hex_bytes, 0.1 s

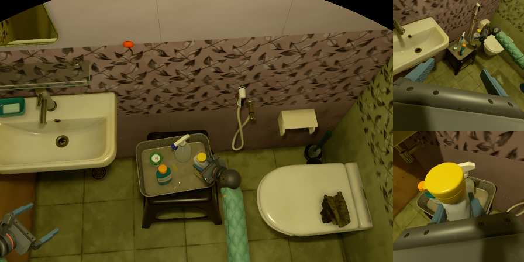R 38 1720 612, -59 57 57, 69 0 72, 45. L -476 1296 266, 47 64 61, 75 7 -65, 110. Camera 2414, 1 91 41, 100 -1 0

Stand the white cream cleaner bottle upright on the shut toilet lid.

80E8048038008008009D5800800800800800800000
